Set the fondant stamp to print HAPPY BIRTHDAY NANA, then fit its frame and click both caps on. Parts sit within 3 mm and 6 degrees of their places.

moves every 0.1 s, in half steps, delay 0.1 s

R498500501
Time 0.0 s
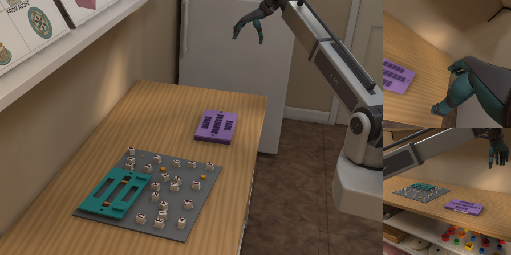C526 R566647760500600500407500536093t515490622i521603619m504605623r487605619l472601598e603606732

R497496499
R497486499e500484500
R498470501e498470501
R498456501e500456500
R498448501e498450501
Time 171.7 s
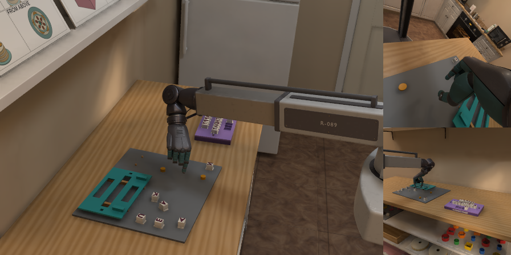C526 R503710598501600499529499404016t515523622i515572623m506536587r492532578l482532570e513656613

R454508391501448502500
R460514402500452500500
R467520420500462500500
R475528441500472500500
R485530463498482501500
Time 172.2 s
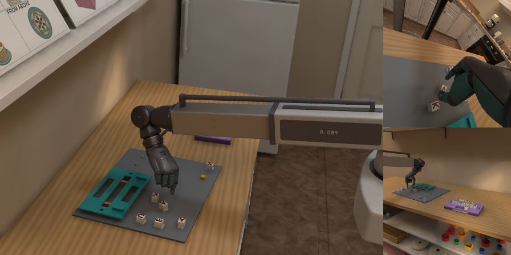C526 R493714574501600500564500423016t515523622i515572623m506536587r492532578l482532570e496660586

R491528482498490501500
R495520493
R499510498
hold
hold
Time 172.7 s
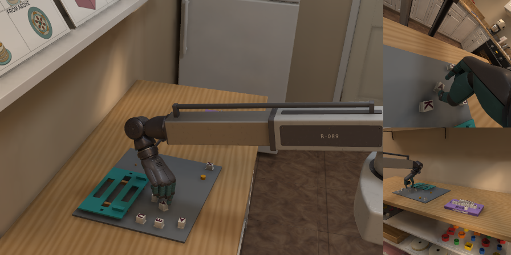C526 R492719571500600500567500426016t515523622i515572623m506536587r492532578l482532570e494663583

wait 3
R499500504
R500500506
hold
R501500502
hold
R500502500t500502500i500498500
R498508501t500506500i500495500
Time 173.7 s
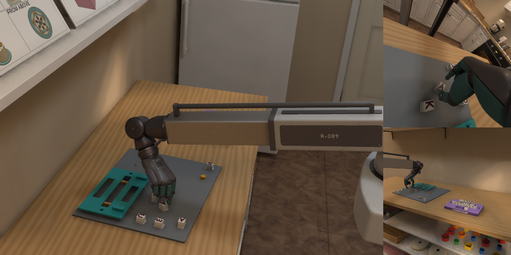C526 R492719572500600500567500426016t515523622i515572623m506536587r492532578l482532570e494664584

R496514499500498500500i500494500
R496518499t500505500i501494500
R496520499t500505500i501495500
R497516499t500504500i501495499
R498512501t500500499i500499500
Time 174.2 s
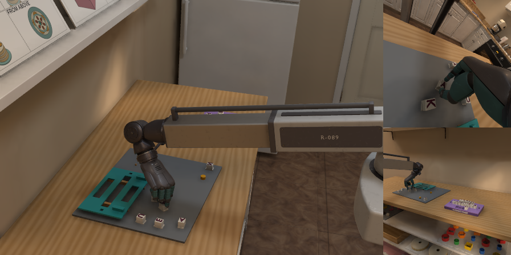C526 R491723571500600500568500427005t515530622i516564623m506536587r492532578l482532570e493667583

Rt500505498i500495499m500500498r500499499l501500499
R501504502t501510497i501491498m500498496r500499496l501499496
Rt501509497m500498496l502499496
Rm500498496r500499496l502499496
Rm500498496r500499496l502499496
Rm500498496r500499496l501499496
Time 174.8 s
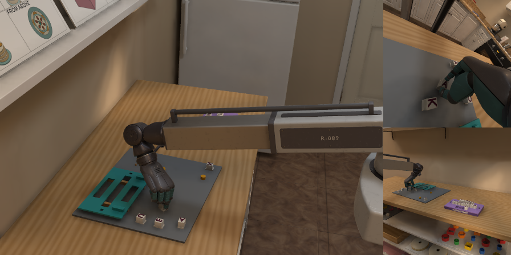C526 R491724571500600500568500427003t515531621i516563622m507534582r492530574l483531565e493668583

R501496502t501508498m500499496r500499496l501499496
R501480502m500499496r500499496l501500496
R502462506500502500500m500499496r500499496
R511448530500514500500m500499496r500499496l500500498
R523444558500528500500m500499496r500499496l500500498
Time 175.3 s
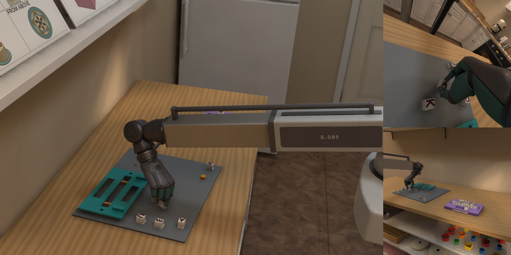C526 R491719572500600500567500426002t515531622i516563622m507532576r492529568l484530559e495662586

R538454588500542500500
R546470609500552500500m500500497r500500497l500501499
R550486620500558500500
R551494624500562500500
R551498624500562500500m500501498r499501498
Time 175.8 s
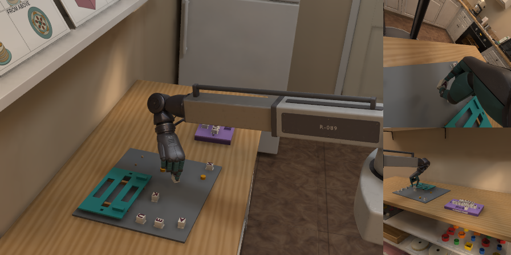C526 R502710598500600500528500404002t515531622i516563622m507532572r492528565l483531557e515656616

R552500626500562500500
R552500626500560500500
R554500625502560499500
R553500623502562499500
R551500624502562499500
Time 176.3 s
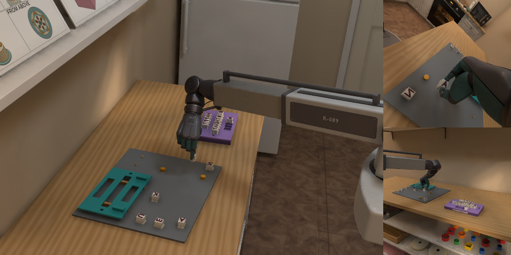C526 R516710631500600499472499404002t515531622i516563622m507533570r492529564l483531556e541656646

R552500626502560499500
R551500624503560501500
R551500624503562501500
R551500624502562499500
R551500624502562499500
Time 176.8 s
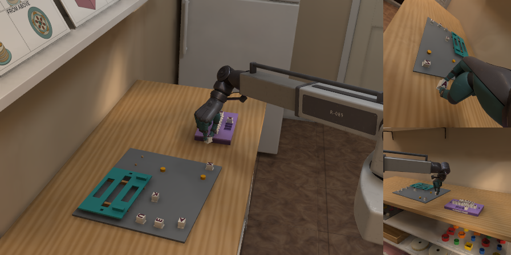C526 R530710665500600499424499435002t515531622i516563622m507533570r492529564l483531556e565656668

R549500625502562499500
R549500625502562499500
R548500623502560499500
R545502613503556501500
R541504602503550501500
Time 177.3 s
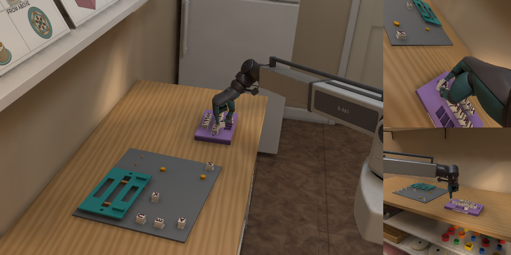C526 R543710698500600498401499485002t515531622i516563622m507533570r492529564l483531556e583656685

R532508584502542499500
R524512568504534499500
R516518545504522499500
R507522525502512499500
R500514511502506499500
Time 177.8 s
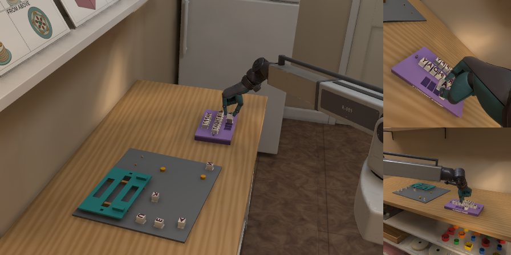C526 R551713716499600499401499517002t515531622i516563622m507533570r492529564l483531556e589659693

hold
R497500497
hold
R497500499
hold
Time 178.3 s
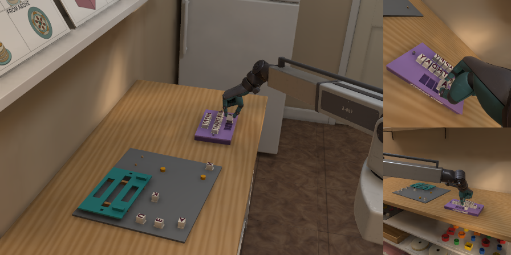C526 R551714717499600500402499519002t515531622i516563622m507533570r492529564l483531556e589660693

hold
R497500497
hold
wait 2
R498502501499502498500
R501508502501502497500
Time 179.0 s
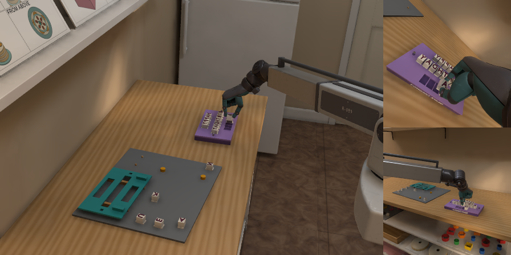C526 R551714717500600500402500519002t515531622i516563622m507533570r492529564l483531556e589660692

R500514500502502499500
R497518499
R497518499
R498518501
R500516500
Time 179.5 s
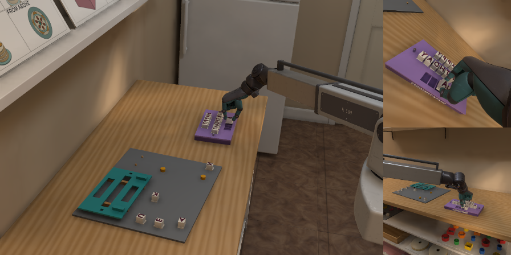C526 R551719717500600501402500520002t515531622i516563622m507533570r492529564l483531556e589664692

R500512500
R497508499
R497504499
hold
R500500500
hold
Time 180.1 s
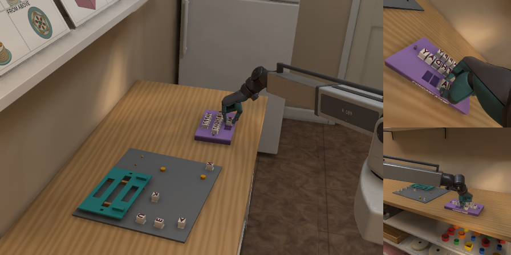C526 R551721717500600501402500520002t515531622i516563622m507533570r492529564l483531556e589666692

hold
R497498499t501506499i501494499
Rt500502500i500498500r500500499
Rt500499500i500501500r500500501
Rr499500500
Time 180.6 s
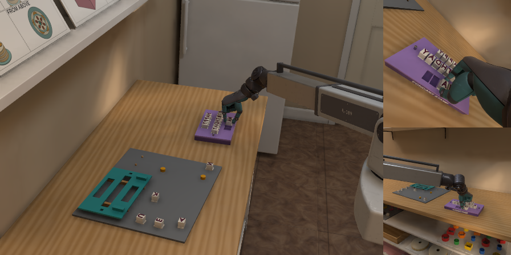C526 R551721717500600501402500520003t515530622i516564623m507533570r492529564l483531556e589665692

Rt500499500r500500499
Rt500499500i500501500r500500499
Rt500497500i500503500
Rt500497500i500504500
Rt500495500i500504500m500500504r500500503l500499503
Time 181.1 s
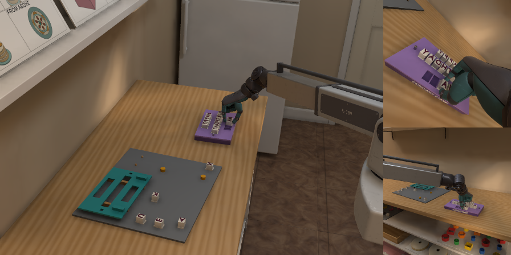C526 R551721717500600501402500520008t515527622i516567623m507533570r492529565l483531557e589665692

Ri499503500m500501505r500501507l499500505
R500498500i499503500m500502511r500501505l499501510
R500486500m500501506l500501508
R497472499m500501504r499501503l500501504
R493462481i500501500m500501503r499501503l500501502
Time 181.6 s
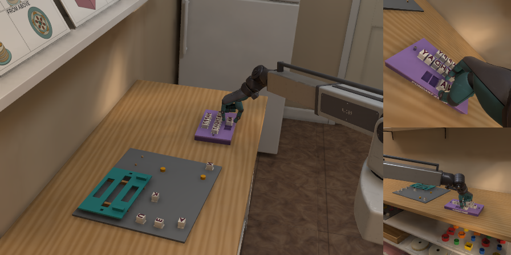C526 R551718717500600501402500520014t515523622i515571623m507534579r492530572l482531566e589663692

R488460460498500501500r499501503l500501502
R480466433499502503500m499501503r500501503l500501502
R475478413501502504500m499501503r500501503l501501502
R473490401501502504500m500501503
R471496396499500504500m500501503r500500502
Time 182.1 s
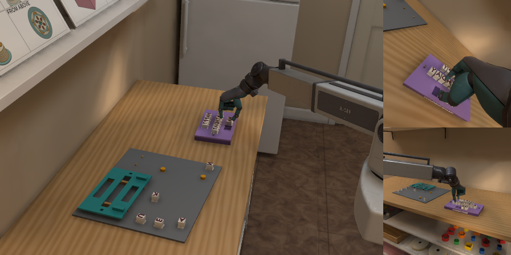C526 R546711699498600501402497521016t515523622i515572623m506535584r491532577l482533568e586657674

R471498396499500504500m500501503l500500501
R471500396499500504500
R469500396499502504500l500500502
R471502396499502504500
R471502396499502504500
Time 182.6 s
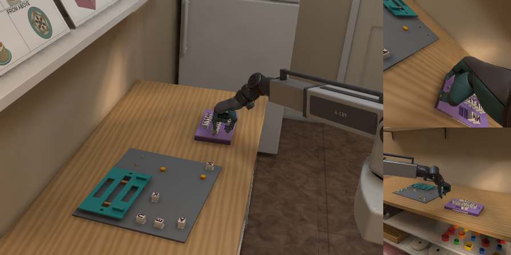C526 R539710671494600502403493522016t515523622i515572623m506536587r491531579l482533570e583657647

R471502396501500504500
R472502398501500504500
R473506401499500504500
R475512411499502504500
R477518423499502504500
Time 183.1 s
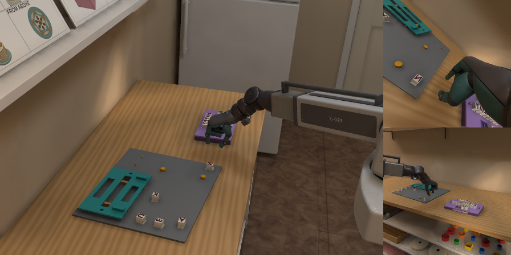C526 R532712644490599503403490523016t515523622i515572623m506536587r491531579l482533570e580659622

R482524443
R488528462
R493524479
R497522491
R499514496501500502500
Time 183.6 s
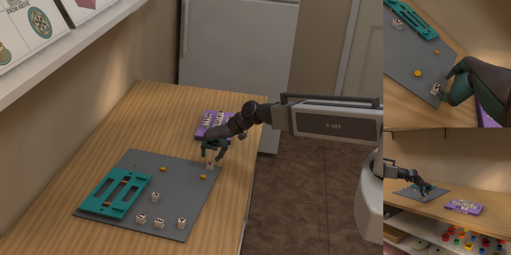C526 R529718634489599503404489524016t515523622i515572623m506536587r491531579l482533570e579664613

hold
hold
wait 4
R499502503
hold
hold
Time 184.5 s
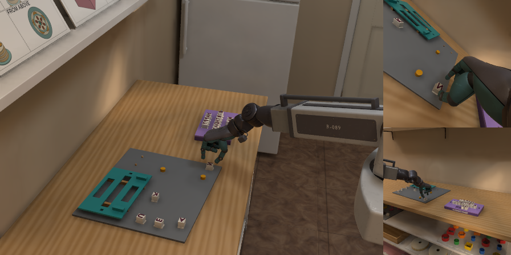C526 R529719634488599503404488524016t515523622i515572623m506536587r491531579l482533570e579665613

hold
R501508497t500503500
R502516495t500505500i500498500
R502520495t500505500
R500520500t500505500
R499516503t500504500i500498500
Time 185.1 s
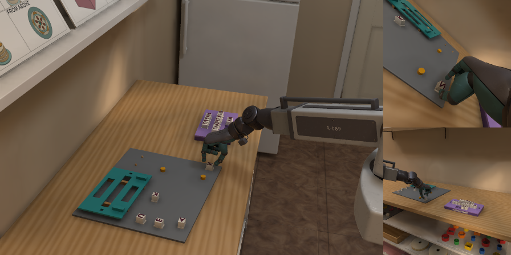C526 R530722633488599503404488524011t515528622i515571623m506536587r491531579l482533570e580668612

R498512501t500504500i500498500
R500508500t500504500i500498500
Rt500504500i500498500
Rt500504500i500498500
Rt500500499i500501500
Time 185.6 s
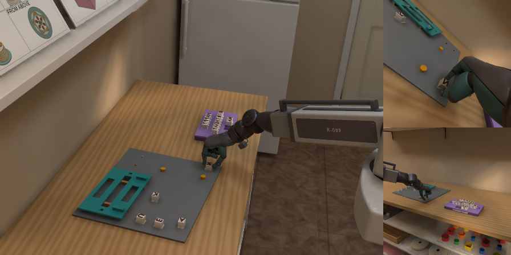C526 R530724634488599503404488524004t515533622i515569623m506536587r491531579l482533570e580669612

Rt500504498i500496499m500500499r500499498l501500499
Rt501508497i501492499m500498496r500499496l501499496
R498498501
R498486501m500498496r500499496l501499496
R499470503i501492499m500498496r500499496l501499496
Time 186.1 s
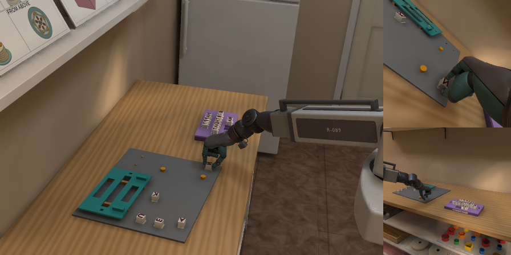C526 R530723634488599503404488524001t515534621i515568623m506534583r491530575l483532566e580668612

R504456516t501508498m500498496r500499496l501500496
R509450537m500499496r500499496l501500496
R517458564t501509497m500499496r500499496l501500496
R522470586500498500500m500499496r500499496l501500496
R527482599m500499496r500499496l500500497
